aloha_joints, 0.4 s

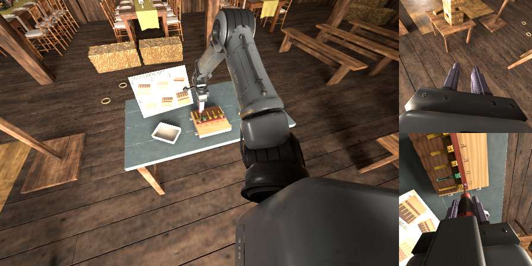R joints -35 127 -43 82 -6 37 -93, 285 -741 200, 0 1 -100, -42 91 0, 33. L joints 98 109 -130 75 -14 39 -119, 336 725 170, 76 -21 -62, -27 -96 0, 30. Torso joints 544. Head -80 53. Camera 173 -73 819, 11 -59 -80, -98 -18 0
[1.712, 1.907, -2.276, 1.314, -0.240, 0.685, -2.080, 0.32, -0.605, 2.212, -0.759, 1.439, -0.101, 0.650, -1.619, 0.35, 0.544, -1.394, 0.927]

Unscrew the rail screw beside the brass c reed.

[1.710, 1.908, -2.275, 1.314, -0.241, 0.686, -2.081, 0.32, -0.486, 2.220, -0.783, 1.464, -0.220, 0.671, -1.378, 0.00, 0.544, -1.393, 0.927]
